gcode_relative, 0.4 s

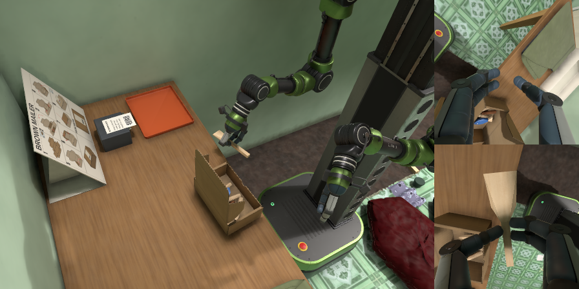R 459 -151 93, 9 1 -100, -94 -33 -9, 8, tips 0 -13 128, 12 12 130, -12 12 130. L 385 256 177, 32 27 -91, 69 58 42, 23, tips 0 21 146, 12 -20 147, -12 -20 147. Base. Camera 915 513 1019, -34 -56 -76, -88 46 5

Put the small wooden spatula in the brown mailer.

T1 G91 G1 X34.1 Y86.7 Z-3.6 A2.5 B-2.8 C9.5 S0.0
T2 G91 G1 X0.4 Y0.0 Z-0.2 A0.0 B0.0 C0.0 S23.2
